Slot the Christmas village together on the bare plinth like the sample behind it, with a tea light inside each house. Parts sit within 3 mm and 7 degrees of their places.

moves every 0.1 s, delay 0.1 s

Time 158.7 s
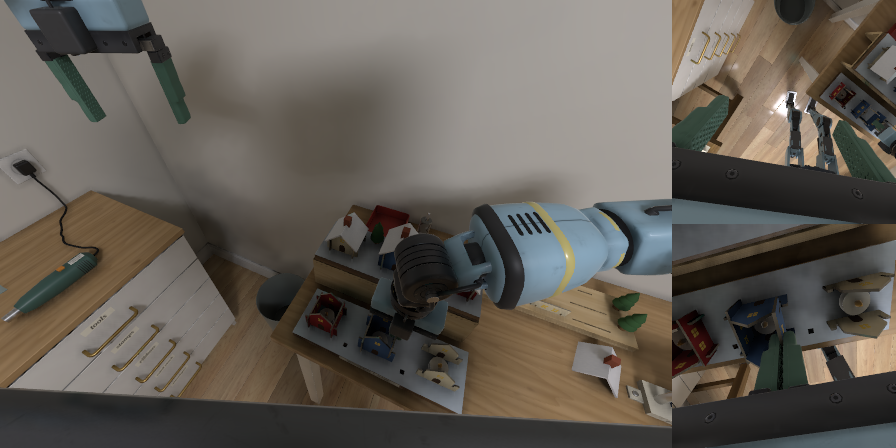C546 R531628300501600499591499457002e604550294 L435539338500600501600500495110e397486271

R500506500
R500506500
R500507500
R500500500
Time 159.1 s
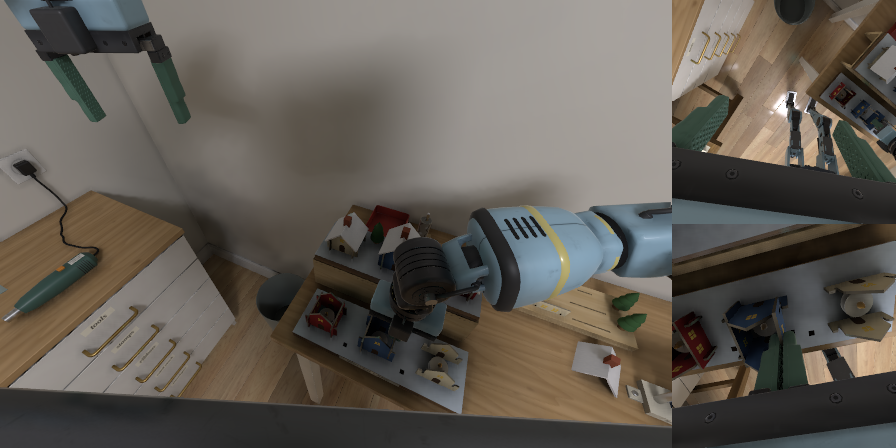C546 R531630300501600499591499458002e603551295 L435539338500600501600500495110e397486271

hold
hold
hold
hold
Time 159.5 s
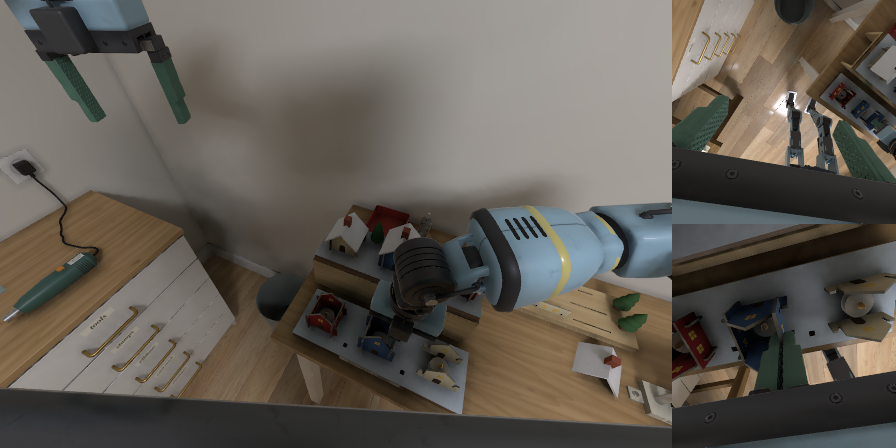C546 R531630300501600499591499457002e603551294 L435539338500600501600500495110e397486271

hold
R500492500
R500484500
R500480500
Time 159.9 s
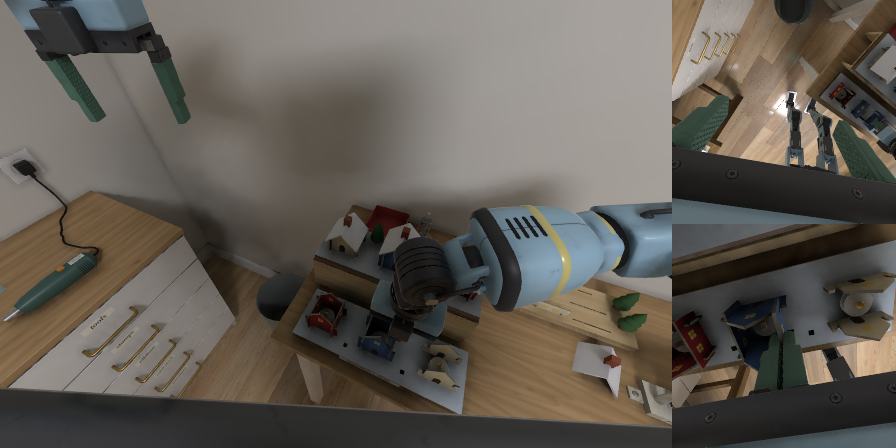C546 R531628300501600499591499457002e604550294 L435539338500600501600500495110e397486271

R500482499
R500489500 L500500500
hold
hold
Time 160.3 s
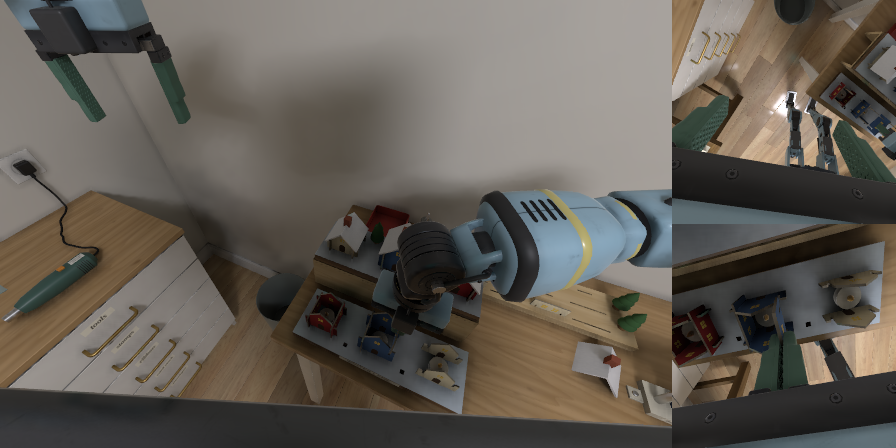C546 R531621300501600499591499458002e604546294 L435539338500600501600500495110e397486271

hold
hold
R501502500
R502504499
R502505500
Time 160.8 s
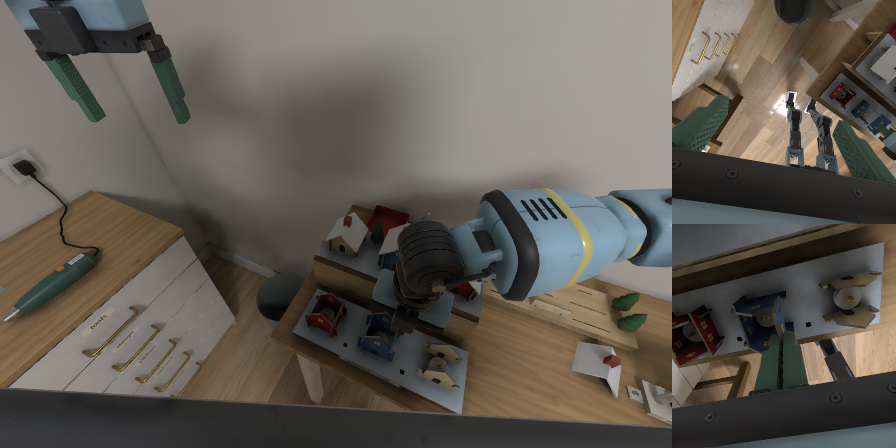C546 R531622300501600499591499458002e605546294 L435539338500600501600500495110e397486271

R500505500
R499506500
R499506500
R500506500
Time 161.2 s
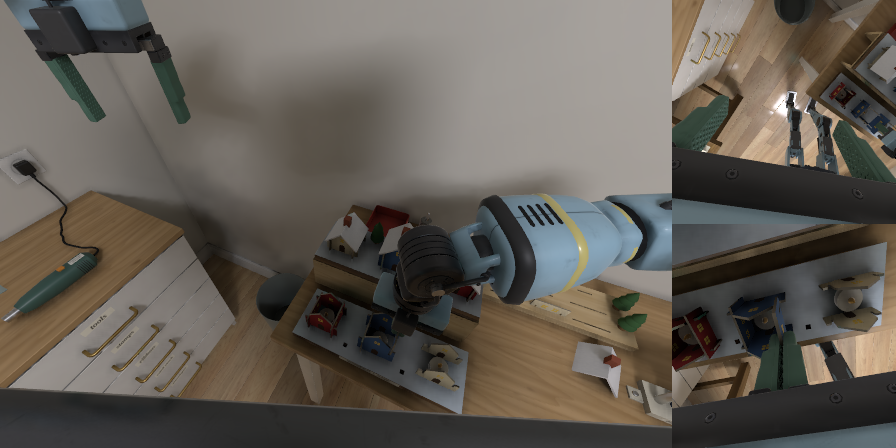C546 R531624300501600499591499458002e604548294 L435539338500600501600500495110e397486271

R500506500
R500506500
R499505500
R499505500
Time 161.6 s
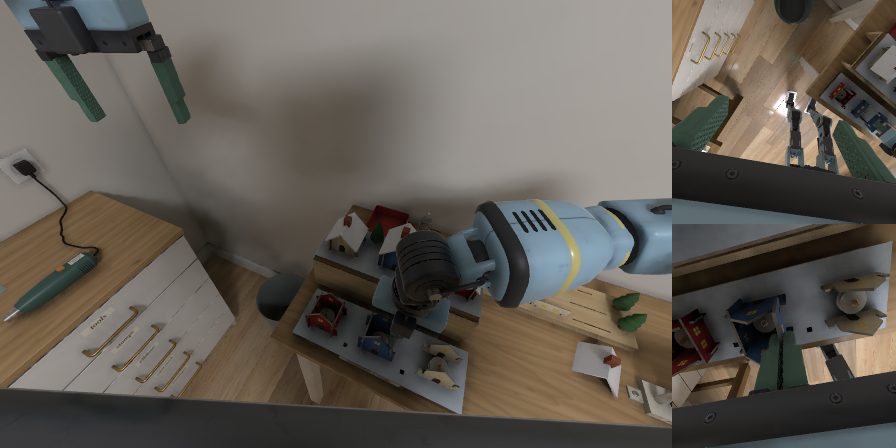C546 R531627300501600499590499457002e604549294 L435539338500600501600500495110e397486271

R500506500
R500506500
R500506500
R500506500
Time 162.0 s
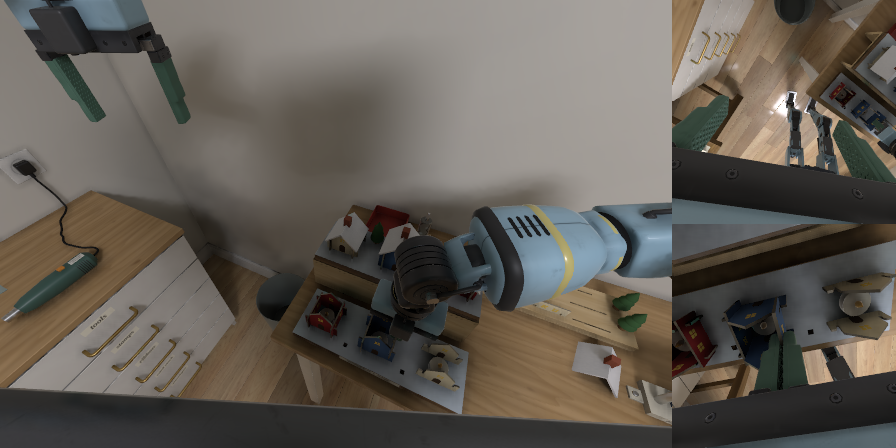C546 R531629300501600499591499457002e604551294 L435539338500600501600500495110e397486271

R500505500
R500505500
R500506500
R500506500
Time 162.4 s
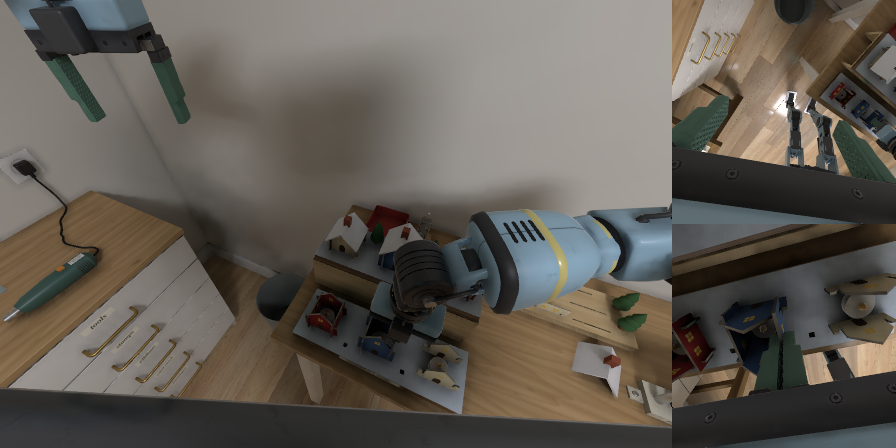C546 R531631300501600499590499457002e603552294 L435539338500600501600500495110e397486271

R500506500
R500506500
R500506500
R500505500
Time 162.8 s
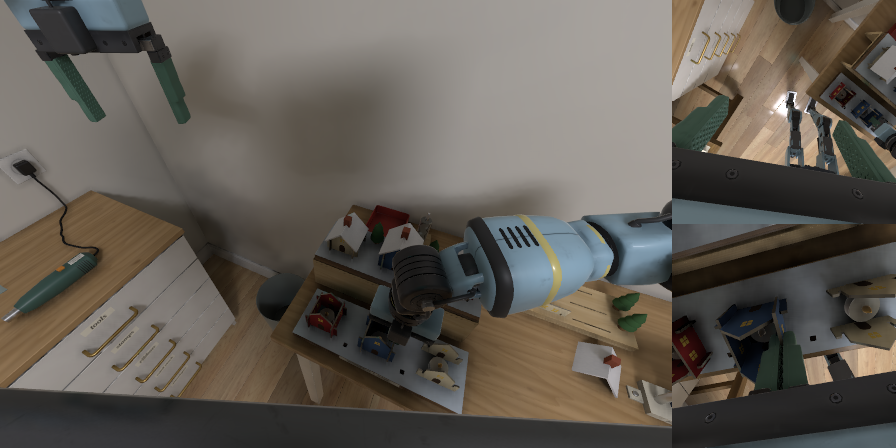C546 R531634300501600499591499458002e603554294 L435539338500600501600500495110e397486271

R500505500
R500506500
R500506500
R500505500
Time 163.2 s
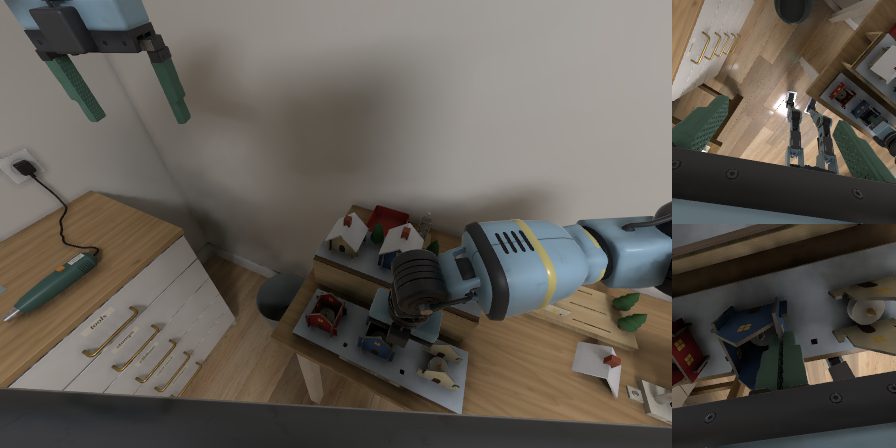C546 R531637300501600499591499458002e603555294 L435539338500600501600500495110e397486271

R500505500
hold
hold
hold
